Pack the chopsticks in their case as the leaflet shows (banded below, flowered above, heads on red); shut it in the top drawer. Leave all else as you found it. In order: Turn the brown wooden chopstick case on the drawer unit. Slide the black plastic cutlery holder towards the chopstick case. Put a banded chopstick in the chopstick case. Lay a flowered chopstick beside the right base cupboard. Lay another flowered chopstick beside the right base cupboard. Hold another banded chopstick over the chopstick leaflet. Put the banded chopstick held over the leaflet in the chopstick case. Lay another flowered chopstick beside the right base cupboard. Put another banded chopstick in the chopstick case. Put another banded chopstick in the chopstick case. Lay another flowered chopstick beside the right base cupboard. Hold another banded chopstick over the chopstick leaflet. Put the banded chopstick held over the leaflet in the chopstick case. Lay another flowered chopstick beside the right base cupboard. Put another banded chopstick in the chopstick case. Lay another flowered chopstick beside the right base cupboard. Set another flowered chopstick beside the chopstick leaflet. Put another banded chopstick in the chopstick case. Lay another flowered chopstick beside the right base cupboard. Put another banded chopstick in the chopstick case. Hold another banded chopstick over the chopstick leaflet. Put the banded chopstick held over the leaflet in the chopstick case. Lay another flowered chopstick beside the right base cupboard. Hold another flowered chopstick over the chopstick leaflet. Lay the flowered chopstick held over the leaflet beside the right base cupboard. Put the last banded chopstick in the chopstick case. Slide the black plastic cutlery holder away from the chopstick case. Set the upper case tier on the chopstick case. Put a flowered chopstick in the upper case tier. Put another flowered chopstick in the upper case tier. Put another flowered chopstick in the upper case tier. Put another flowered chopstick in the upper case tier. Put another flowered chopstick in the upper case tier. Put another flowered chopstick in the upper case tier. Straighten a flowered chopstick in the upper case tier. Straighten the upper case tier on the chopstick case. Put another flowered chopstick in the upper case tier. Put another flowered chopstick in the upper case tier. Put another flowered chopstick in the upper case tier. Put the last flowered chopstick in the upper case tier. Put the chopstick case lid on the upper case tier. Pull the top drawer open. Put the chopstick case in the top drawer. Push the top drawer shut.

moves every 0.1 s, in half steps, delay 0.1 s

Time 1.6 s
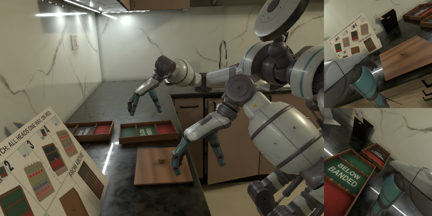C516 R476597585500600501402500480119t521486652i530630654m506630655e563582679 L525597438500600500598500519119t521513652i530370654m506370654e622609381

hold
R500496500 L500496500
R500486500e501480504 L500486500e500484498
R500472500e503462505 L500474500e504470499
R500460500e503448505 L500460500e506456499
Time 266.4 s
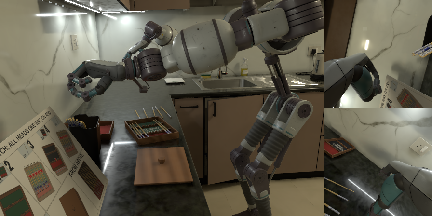C516 R460553674500600501402500482119t521486652i530630654m506630654e551531768 L434538444436551443576552461000t524451633i528434635m509445585e599492453

L505458463
L502470475
L502482482
L502490489
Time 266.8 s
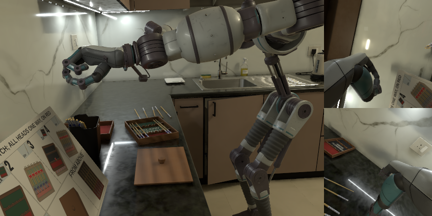C516 R460553674500600501402500482119t521486652i530630654m506630654e551531767 L435528435436551443576552461000t524451633i528434635m509445585e602488453

L500496496
hold
hold
hold
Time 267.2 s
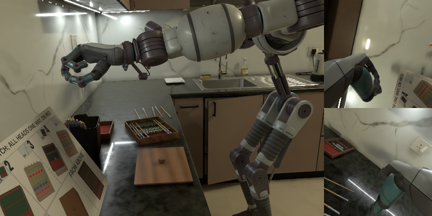C516 R460553674500600501402500482119t521486652i530630654m506630654e551531767 L435527433436551443576552461000t524451633i528434635m509445585e602488453

L495508530501490491500t500500499i500501499m500500501e480470509
Re502494501 L491520558504478483500t500503500i500497500m500500503e459452519
L488524578502472478500t500507500i499492500m500499504e448454526
L492536576502472475500t500508501i499491501m500498504e442480524
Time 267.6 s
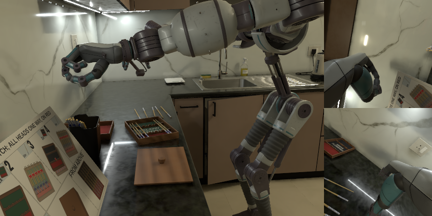C516 R460552674500600501402500482119t521486652i530630654m506630654e551530768 L434529440445556438582547469000t524452633i528432635m509446587e598483454

L490528574504472476500m500500503e439492525
L493528569504472476500t500502500m500500502e433490530
L494524561504476479500i500499500m500501503e435484534
L495520552502480482500i500501499e441480533
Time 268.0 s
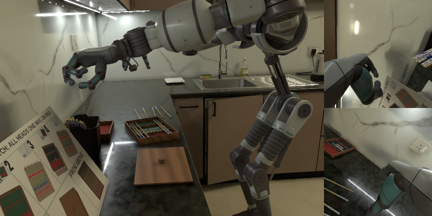C516 R460553674500600501402500482119t521486652i530630654m506630654e551531768 L434536455467565431593533487004t524459633i527425636m509445591e586480459

L495514537500484488500e454484527
L494506527500490493500
L497508515502494494500
L500504507500496496500
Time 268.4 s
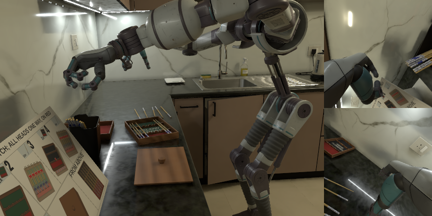C516 R460553674500600501402501482119t521486652i530630654m506630654e551531768 L433539462479567429596526496003t524458633i527425635m509445593e577477465

hold
hold
hold
L488520523503492492500
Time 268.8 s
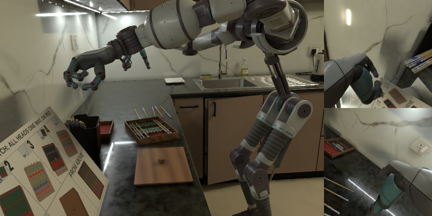C516 R460553674500600501402500482119t521486652i530630654m506630654e551531768 L433539462480568429597525497003t524458633i527425635m509445593e576477466

L478542545505484484500
L467554562503480481500e409500563
L468554560503480481500e415502564
L473544552504484483500e427508558
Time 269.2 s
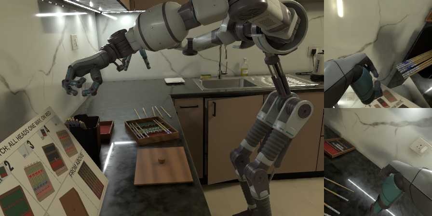C516 R460553674500600501402501482119t521486652i530630654m506630654e551531768 L429548471495571429599515508003t524458633i527425635m509445593e565477473

L482532539504486486500e441506550
L488526526502490489500e456510538
L490514520502494494500e471506526
L494514513500496496500
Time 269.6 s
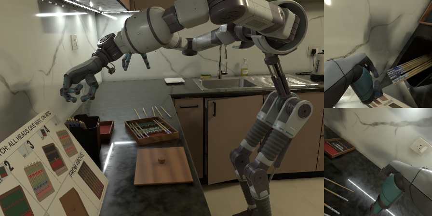C516 R460552674500600501402500482119t521486652i530630654m506630654e551531768 L426554478508572431598505517003t524458633i527425635m509445593e552478483

L497508508
L498502503
hold
hold
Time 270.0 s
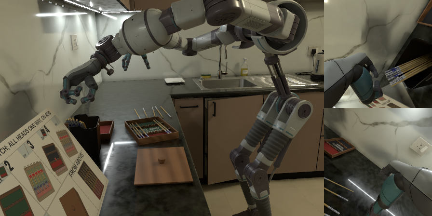C516 R460553674500600501402500482119t521486652i530630654m506630654e551531768 L425556480510572431598504518003t524458633i527425635m509445593e550479486

hold
L507504497499508509500t500499500i500501500
L512508496498518518500
L519510493496524524500t501497499i501503499m500500497
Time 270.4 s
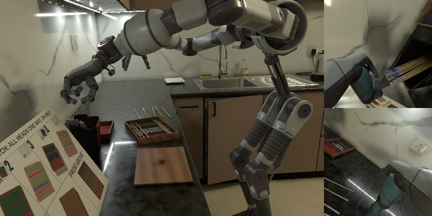C516 R460553674500600501402501482119t521486652i530630654m506630654e551531768 L426556480504572431599508515002t524458633i527426635m509445593e551479484

L519510496496526524500t500498500i500502500m500501500
L518512498496526524500e558528447
L516514498496524524500t500500501m500500502e561544447
L515512495496524524500e561548449
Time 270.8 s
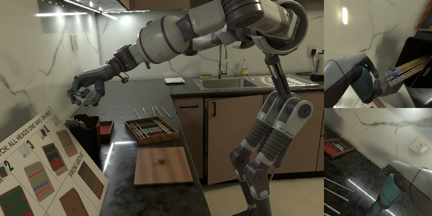C516 R460553674500600501402500482119t521486652i530630654m506630654e551531768 L429558479480569430597525497000t524456633i527428635m509446593e562483474

L517514492495524523500
L519514493495526523500
L518514495496526524500
L516512494496526524500
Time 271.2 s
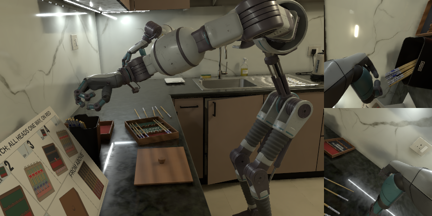C516 R460553674500600501402500482119t521486652i530630654m506630654e551531768 L431560479458562433590539480000t524456633i527428635m509446593e573491465

L516514494495524526500
L516514494495524526500
L516516494495526526500e545542479
L514514493496526524500
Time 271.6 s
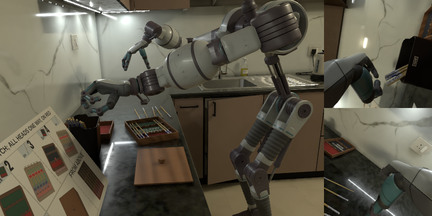C516 R460553674500600501402500482119t521486652i530630654m506630654e551531768 L433562478438551441577553465000t524456633i527428635m509446593e584500459

L514516493495526523500
L513512492496524521500
L510514495497520519500
L505512496499512513500
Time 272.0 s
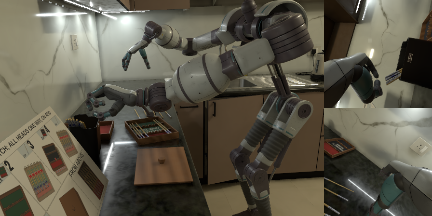C516 R460553674500600501402500482119t521486652i530630654m506630654e551531768 L435564477422539451561562451000t524456633i527428635m509446593e592508456

L497514501
L493508503
L493506503
L496504502
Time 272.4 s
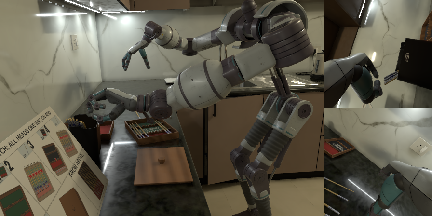C516 R460553674500600501402500482119t521486652i530630654m506630654e551531768 L435566477419535454557564449000t524456633i527428635m509446593e592511456

hold
L500502500
hold
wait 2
L493522507498500499500
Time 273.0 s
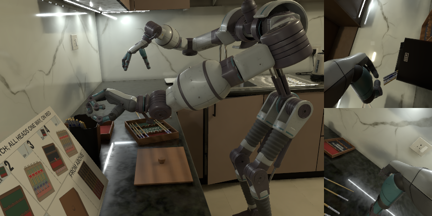C516 R460553674500600501402500482119t521486652i530630654m506630654e551531768 L434566478419535454557564449000t524456633i527428635m509446593e592512456

L483542515e469514515
L479550515
L475538505
L479530496
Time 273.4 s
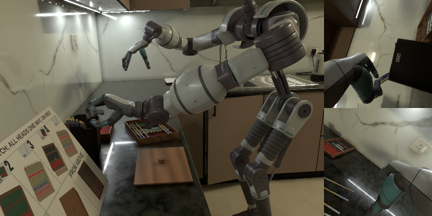C516 R460552674500600501402500482119t521486652i530630654m506630654e551531768 L431572480419535454557564448000t524456633i527428635m509446593e587514458

L480514490
L488506492
L495504497
hold
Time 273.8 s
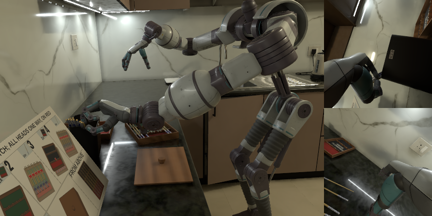C516 R460553674500600501402500482119t521486652i530630654m506630654e551531768 L428577478419535454557564448000t524456633i527428635m509446593e583517460

hold
hold
hold
L501502498
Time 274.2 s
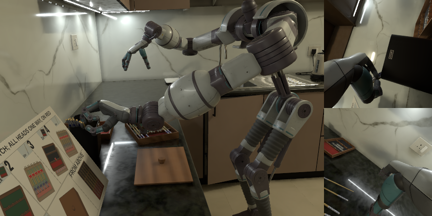C516 R460553674500600501402500482119t521486652i530630654m506630654e551531768 L427577479419535454557564448000t524456633i527427635m509446593e583517461

hold
hold
Li500501501
hold
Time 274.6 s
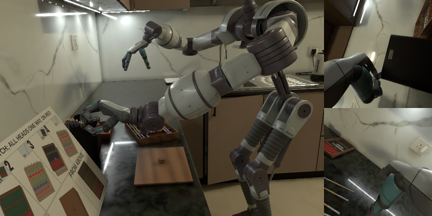C516 R460553674500600501402500482119t521486652i530630654m506630654e551531768 L428577478419535454557564448000t524456633i527427635m509446593e583517460

Li500501500
Lt500499500
Lt500496500
Lt500495500
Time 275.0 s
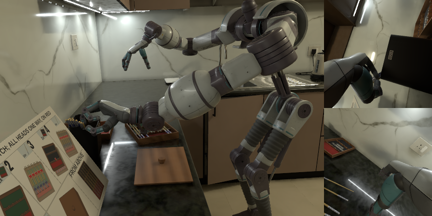C516 R460553674500600501402500482119t521486652i530630654m506630654e551531768 L428577478419535454557564448000t524456633i527428636m509446593e583517460

hold
Lt500496500
Lt500501500
Lt500500499i500503499m500500498
